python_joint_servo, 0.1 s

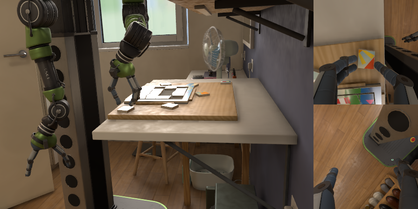R joints -8 -30 41 -25 -49 -19, -105 -267 669, -8 11 -99, 67 74 3, 126, tips 0 -75 146, 12 74 147, -12 74 147. L joints -65 10 74 35 -103 63, 195 -172 916, 1 0 -100, -100 7 -1, 39, tips 0 28 145, 12 -28 147, -12 -28 146. Torso joints 837. Base. Camera 669 -1126 1166, -34 91 -25, 94 33 -5
right.servo_j([-0.135, -0.516, 0.716, -0.444, -0.857, -0.338])
right.gripper.move(0.126)
right.move_thumb(0.000, -0.075, 0.146)
right.move_index(0.012, 0.074, 0.147)
right.move_middle(-0.012, 0.074, 0.147)
left.servo_j([-1.137, 0.173, 1.283, 0.606, -1.790, 1.097])
left.gripper.move(0.039)
left.move_thumb(0.000, 0.028, 0.145)
left.move_index(0.012, -0.028, 0.147)
left.move_middle(-0.012, -0.028, 0.146)
torso.move(0.837)
base.move(0.000, 0.000, 0.000)

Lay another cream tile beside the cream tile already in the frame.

left.servo_j([-1.137, 0.171, 1.281, 0.605, -1.787, 1.095])
left.gripper.move(0.037)
left.move_thumb(0.000, 0.026, 0.145)
left.move_index(0.012, -0.026, 0.147)
left.move_middle(-0.012, -0.027, 0.146)
